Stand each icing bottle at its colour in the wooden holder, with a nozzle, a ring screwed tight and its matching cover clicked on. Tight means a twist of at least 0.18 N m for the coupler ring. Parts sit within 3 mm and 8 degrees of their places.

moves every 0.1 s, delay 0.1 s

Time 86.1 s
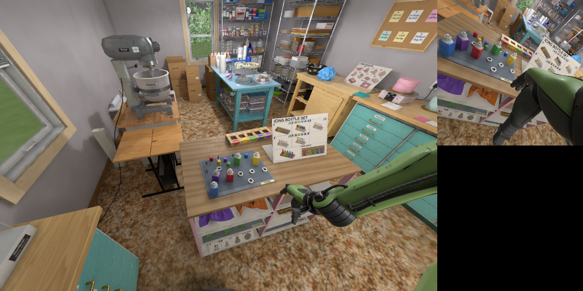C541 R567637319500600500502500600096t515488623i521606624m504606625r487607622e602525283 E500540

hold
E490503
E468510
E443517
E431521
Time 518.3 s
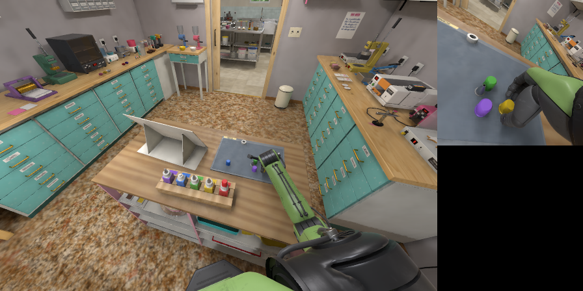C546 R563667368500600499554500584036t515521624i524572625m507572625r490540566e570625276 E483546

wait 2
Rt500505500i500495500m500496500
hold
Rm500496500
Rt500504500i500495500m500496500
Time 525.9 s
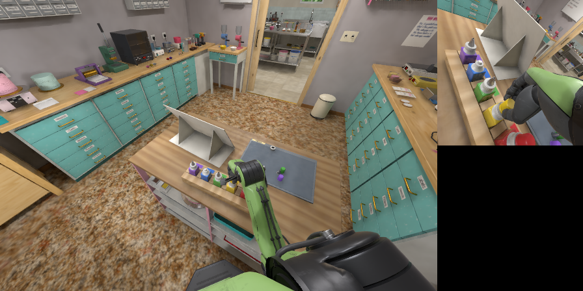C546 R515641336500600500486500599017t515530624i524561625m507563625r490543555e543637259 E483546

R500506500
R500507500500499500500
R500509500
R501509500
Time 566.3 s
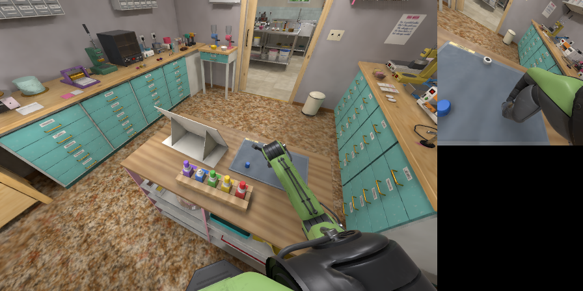C546 R566650362500600501571499571005t515533624i516560626m507544566r490541559e576622277 E483546

R462475480499485500500
R463475480499485500500
R465477482499485500500
R469480484499486500500
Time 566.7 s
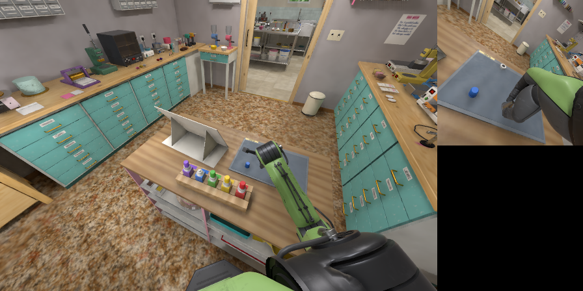C546 R552640354500600501554499584005t515533624i516560626m507544566r490541559e572625275 E483546

R475484487500489500500
R481488490500491501500
R489493495
hold
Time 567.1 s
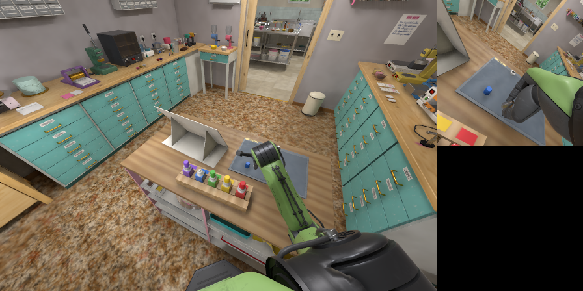C546 R542633349500600501540499592005t515533624i516560626m507544566r490541559e566627275 E483546

hold
hold
hold
B500500508
B500500521
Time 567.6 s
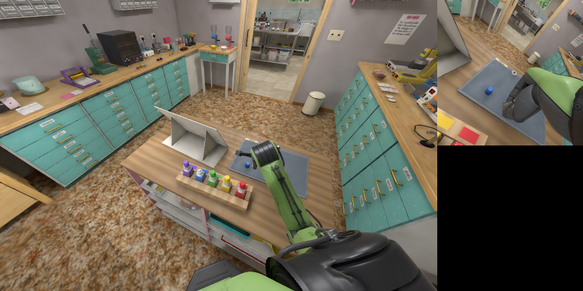C546 R542633349500600500540500592005t515533624i516560626m507544566r490541559e565628275 E483546

R499500500 B500500538
R498500501 B500500551
R498500501500499500500 B500500562
B500500569
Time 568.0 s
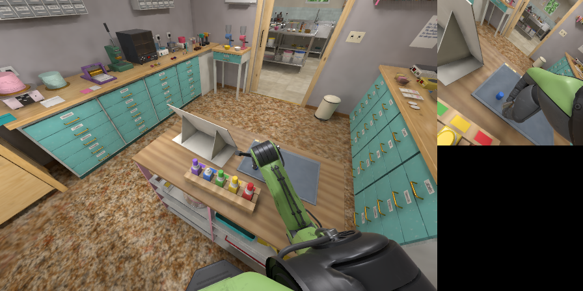C546 R541633349499600500540500592005t515533624i516560626m507544566r490541559e564628275 E483546

B500500573
B500500573
B500500570
B500500563
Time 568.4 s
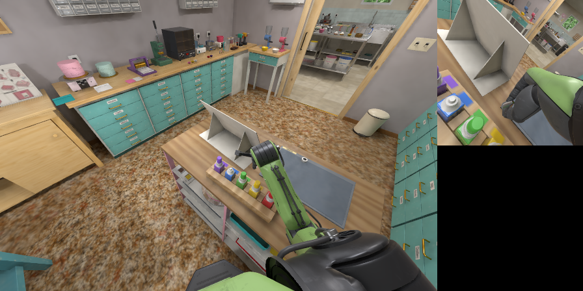C546 R541633349500600500539500592005t515533624i516560626m507544566r490541559e564628275 E483546

B500500553
B500500540
R501500499500500500500 B500500525
hold
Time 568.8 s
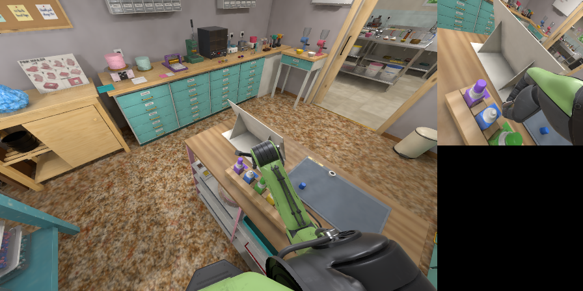C546 R541633349500600500539500592005t515533624i516560626m507544566r490541559e564628275 E483546

R501500499
hold
hold
hold
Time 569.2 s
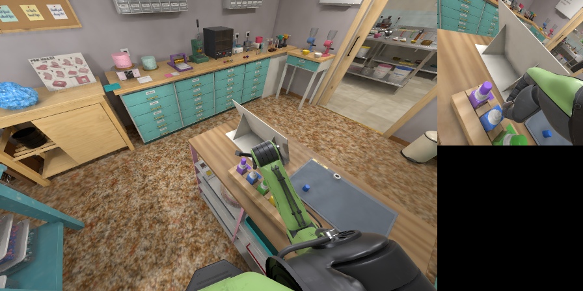C546 R542633349500600500540500592005t515533624i516560626m507544566r490541559e564628275 E483546

R500502500
R501510498
R502519497500499500500
R502521498500498500500
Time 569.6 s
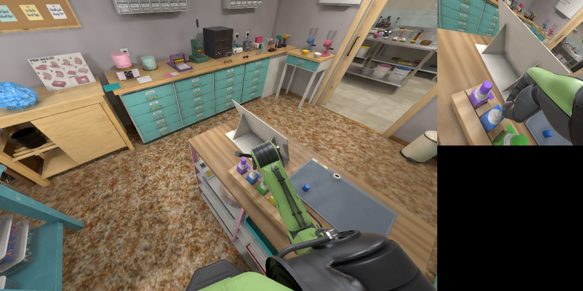C546 R542635348500600500539500592005t515533624i516560626m507544566r490541559e565628273 E483546

R501519499500498500500
R499511500500498500500
R499504500
hold
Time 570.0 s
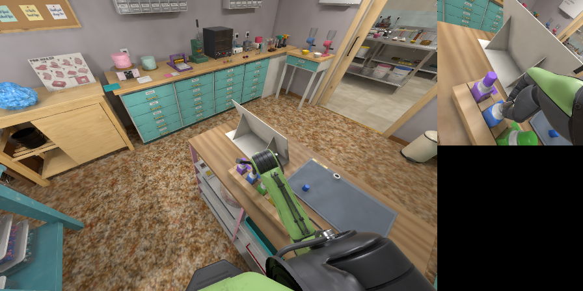C546 R542642348500600500537500593005t515533624i516560626m507544566r490541559e566629268 E483546

hold
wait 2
R500501500
R500503500
R500504500
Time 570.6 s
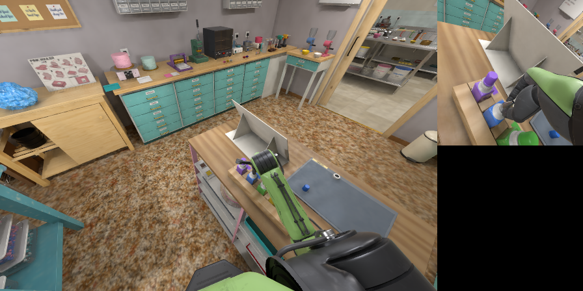C546 R542643348500600500537500593005t515533624i516560626m507544566r490541559e566629268 E483546

R500505500500499500500
R499505500
R499505500
R500503500
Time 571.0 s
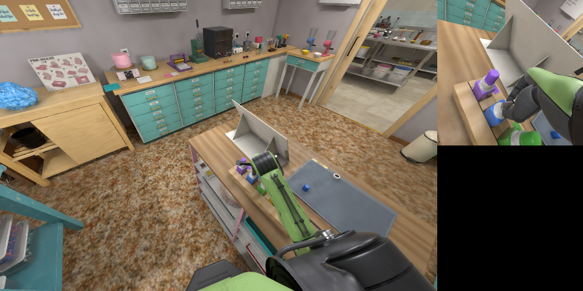C546 R542645348500600500536500593005t515533624i516560626m507544566r490541559e566630267 E483546

R500502500
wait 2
Rt500503499i500497499
R500500500t501500500i500499500
R500499500t500498500i500502500
R500497500t500497500i500503500
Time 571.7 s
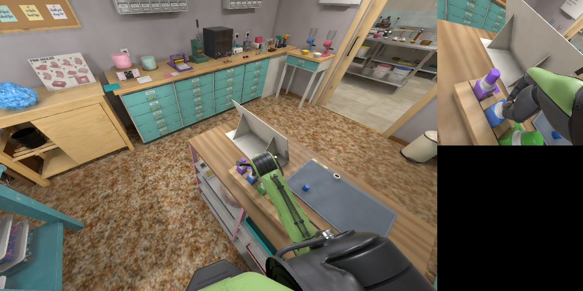C546 R542645348500600500536500593005t515532624i516560626m507544566r490541559e567630267 E483546

R500486500500502500500t500496500i500504500
R500475501500504500500t500493500i500508500m500500502r500500502
R500472501500504500500t500486500i500515500m500499503r500499504
R500475500500503500500m500498504r500499505
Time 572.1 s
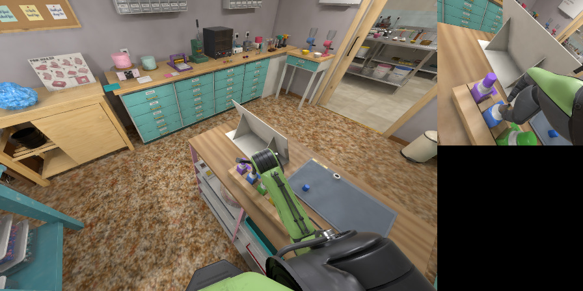C546 R542640348500600500538500592012t515527624i516565626m507544567r490541559e566629270 E483546

R500485500500502500500t500492500m500500505r500499505
Ri499503500m500501505
R500499500
hold
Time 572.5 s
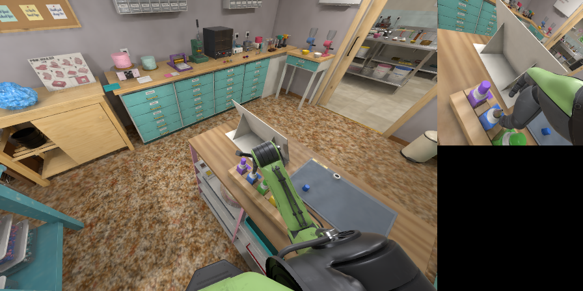C546 R542633348500600500541500591030t515516624i516578626m507543573r490540565e565628275 E483546

B500500499
B500500490
B500500473
R501500499 B500500455
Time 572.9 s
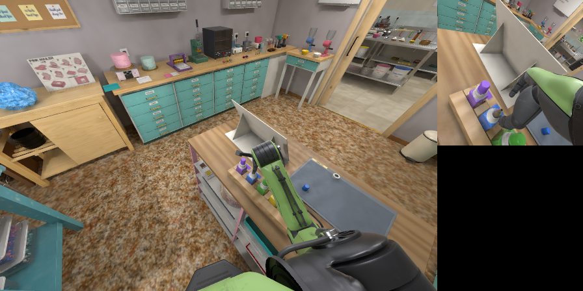C546 R542633348500600500541500591031t515515624i515578626m507544574r490540566e565628275 E483546

B500500442
B500500437
B500500441
B500500452
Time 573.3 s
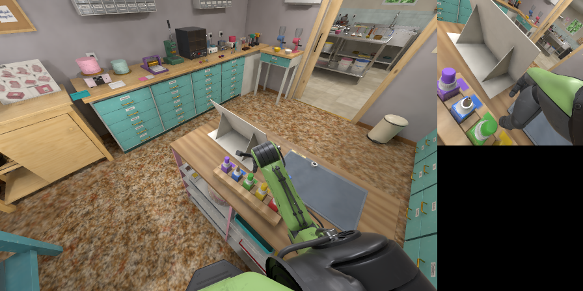C546 R542633348500600500541500591031t515515624i515578626m507544574r490540566e565628275 E483546

B500500468
hold
R499500501
hold
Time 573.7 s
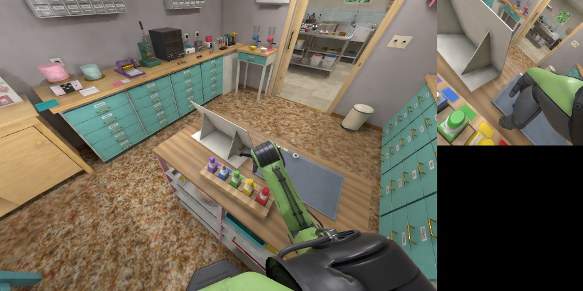C546 R542633348500600500541500591031t515515624i515578626m507544574r490540566e565628275 E483546

hold
hold
hold
R513500508500507500500
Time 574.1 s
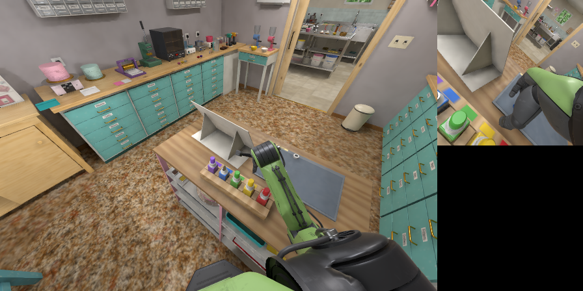C546 R542633348500600500541500591031t515515624i515578626m507544574r490540566e565628275 E483546

R526501516500514499500
R537502522501515497500
R543502525501512495500
R546502527501512494500
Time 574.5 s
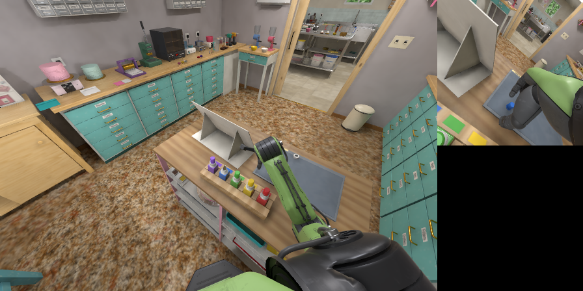C546 R552634354502600500554499584031t515515624i515578626m507544574r490540566e570624278 E483546

R546503527501512495500
R546505527500513496500
R546507527500514498500
R546509527500514499500
